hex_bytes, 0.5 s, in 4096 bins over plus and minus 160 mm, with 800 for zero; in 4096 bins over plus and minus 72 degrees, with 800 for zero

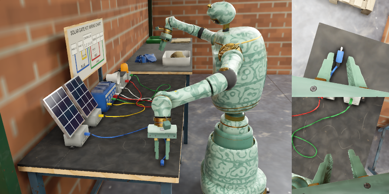R 101 385 1989, -38 92 -12, -32 0 95, 34. L 41 590 873, -4 94 -33, -100 -1 9, 28. Base. Camera 1465, -1 36 93, 100 4 0

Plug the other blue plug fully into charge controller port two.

800800800800800800B0F7AE7FE8D78067FF7F5BEE800800800
